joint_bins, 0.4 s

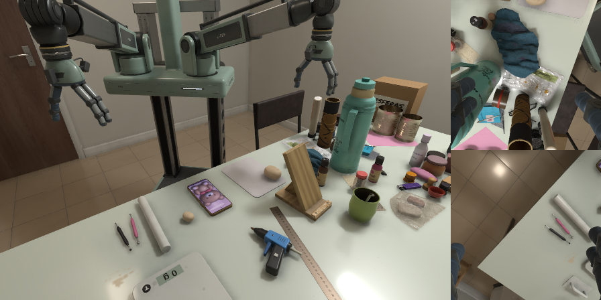R joints -16 102 239 0 -102 -74, 670 7 307, 0 0 -100, 0 100 0, 126, tips 0 -75 146, 12 74 147, -12 74 147. L joints 60 104 138 0 -104 -6, 318 640 305, -1 0 -100, -58 -82 0, 106, tips 0 62 147, 12 -61 148, -12 -61 148. Torso joints 651. Camera 1184 501 546, -85 -17 -51, -18 98 -3

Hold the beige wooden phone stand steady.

128 128 128 128 128 128 255 128 128 128 128 128 128 128 128 128 102 121 148 130 135 54 222 128 137 126 128 120 126 128 120 126 128
